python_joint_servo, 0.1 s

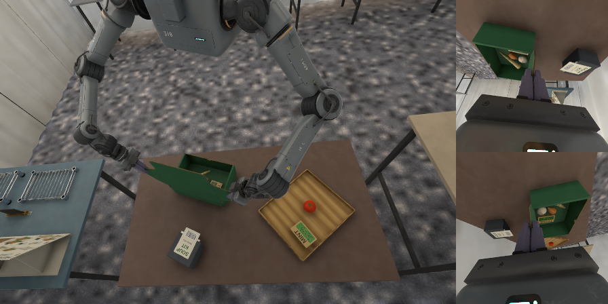R joints 43 37 -65 77 -64 -6 16, 461 -154 235, -6 46 -88, -99 -12 0, 6. L joints 13 48 -31 85 -65 -5 9, 406 267 228, 7 -56 -82, 99 12 0, 6. Torso joints 750. Base. Camera 656 518 1107, -41 -34 -84, -44 89 -14
right.servo_j([0.751, 0.652, -1.141, 1.338, -1.115, -0.103, 0.283])
right.gripper.move(0.006)
left.servo_j([0.233, 0.841, -0.548, 1.482, -1.138, -0.090, 0.165])
left.gripper.move(0.006)
torso.move(0.750)
base.move(0.000, 0.000, 0.000)

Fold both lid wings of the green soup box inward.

right.servo_j([0.714, 0.679, -1.119, 1.394, -1.084, -0.133, 0.347])
right.gripper.move(0.004)
left.servo_j([0.164, 0.855, -0.509, 1.538, -1.083, -0.101, 0.225])
left.gripper.move(0.005)
